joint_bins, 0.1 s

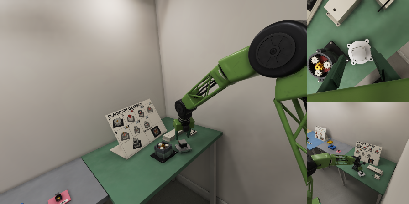R joints -2 18 108 -8 35 21, 796 6 85, 33 -7 -94, -23 -97 -1, 64. Torso joints 268. Camera 112 462 548, 89 -38 -26, -42 -90 -11

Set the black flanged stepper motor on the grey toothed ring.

128 129 129 126 127 129 158 128
